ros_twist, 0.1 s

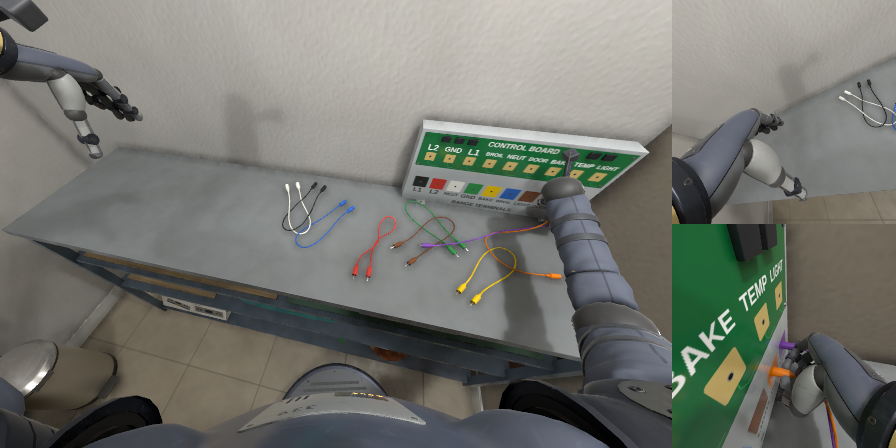R 589 -684 78, 58 -18 -79, -30 -95 -1, 2, tips 14 35 106, 18 58 109, 7 45 63, -10 43 55, -22 42 50. L 505 367 388, 0 0 -100, -100 0 0, 96, tips 15 12 123, 21 -106 124, 4 -106 125, -13 -107 122, -28 -104 102. Base. Head -2 52. Camera 124 -2 596, 62 -2 -78, -3 -100 0

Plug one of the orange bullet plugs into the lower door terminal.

right_twist: {linear: {x: -0.006, y: -0.002, z: 0.000}, angular: {x: 0.00, y: 0.00, z: 0.00}}
right_gripper: {position: 0.006}
right_thumb: {thumb_x: 0.000, thumb_y: -0.016, thumb_z: 0.000}
right_index: {index_x: 0.000, index_y: 0.014, index_z: 0.000}
right_middle: {middle_x: 0.000, middle_y: 0.000, middle_z: 0.000}
right_ring: {ring_x: 0.000, ring_y: 0.000, ring_z: 0.000}
right_little: {little_x: 0.000, little_y: 0.000, little_z: 0.000}
left_twist: {linear: {x: 0.000, y: 0.000, z: 0.000}, angular: {x: 0.00, y: 0.00, z: 0.00}}
left_gripper: {position: 0.096}
left_thumb: {thumb_x: 0.000, thumb_y: 0.000, thumb_z: 0.000}
left_index: {index_x: 0.000, index_y: 0.000, index_z: 0.000}
left_middle: {middle_x: 0.000, middle_y: 0.000, middle_z: 0.000}
left_ring: {ring_x: 0.000, ring_y: 0.000, ring_z: 0.000}
left_little: {little_x: 0.000, little_y: 0.000, little_z: 0.000}
cmd_vel: {linear: {x: 0.001, y: 0.000}, angular: {z: 0.01}}
head: {pan: 0.00, tilt: 0.00}
